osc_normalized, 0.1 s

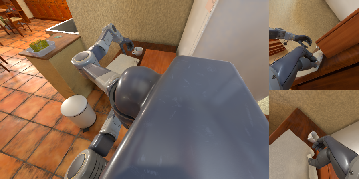R 316 -796 113, -20 -9 -98, -23 -96 13, 40, tips 15 20 124, 21 74 125, 3 74 125, -12 75 122, -28 77 109. L 214 -564 29, 12 -67 -73, -13 72 -68, 0, tips 9 -44 125, 22 -51 126, 6 -55 128, -12 -47 122, -28 -48 110. Camera 53 -78 534, 17 -62 -76, -96 -27 0

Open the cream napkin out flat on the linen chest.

[0.123, 0.060, -0.024, 0.029, -0.082, 0.028, 0.16, 0.000, 0.000, 0.000, 0.000, 0.000, 0.000, 0.000, 0.000, 0.000, 0.000, 0.000, 0.000, 0.000, 0.000, 0.000, 0.000, 0.000, 0.000, 0.000, 0.000, 0.000, 1.00, 0.000, 0.000, 0.000, 0.000, 0.000, 0.000, 0.000, 0.000, 0.000, 0.000, 0.000, 0.000, 0.000, 0.000, 0.000]
